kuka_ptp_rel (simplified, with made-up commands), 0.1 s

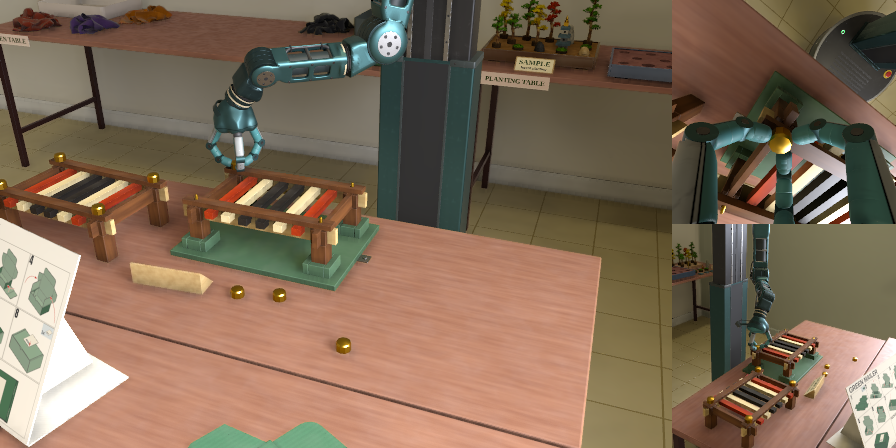R joints 51 6 84 -26 -58 -138, 292 -326 864, 0 0 -100, -7 100 0, 24, tips 0 -24 137, 16 9 137, -15 9 137. Torso joints 835. Base. Camera 1512 387 1466, -82 -32 -47, -36 93 0

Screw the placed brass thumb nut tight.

PTP_REL {A1 -1.18, A2 2.04, A3 -2.74, A4 -3.67, A5 -6.69, A6 11.45}
GRIP(21.5)
SET_index({index_x -1.6, index_y -1.2, index_z 0.3})
